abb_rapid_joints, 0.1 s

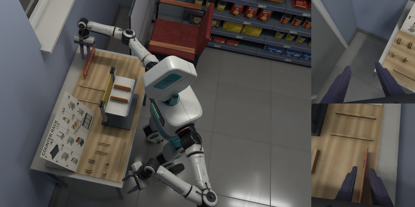R joints 36 81 -22 53 -83 98 -86, 385 -645 165, 19 32 -93, 82 -57 -3, 30. L joints 126 76 -105 132 -96 82 57, 440 304 289, 50 1 -86, 1 -100 0, 60. Torso joints 385. Base. Camera 490 534 1792, -23 -37 -90, -91 40 7
T_ROB_R: MoveAbsJ [36.2,80.9,-22.0,52.9,-82.8,97.6,-85.9], vmax, fine, tool0;
T_ROB_R: g_MoveTo 29.7;
T_ROB_L: MoveAbsJ [125.6,75.9,-105.3,131.7,-95.9,82.0,56.5], vmax, fine, tool0;
T_ROB_L: g_MoveTo 59.7;
Set_torso [385.4];
Set_base [0.0,0.0,0.0];

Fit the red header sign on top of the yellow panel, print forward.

T_ROB_R: MoveAbsJ [34.4,77.6,-23.3,49.3,-84.1,93.3,-89.1], vmax, fine, tool0;
Set_base [-0.2,0.1,0.0];
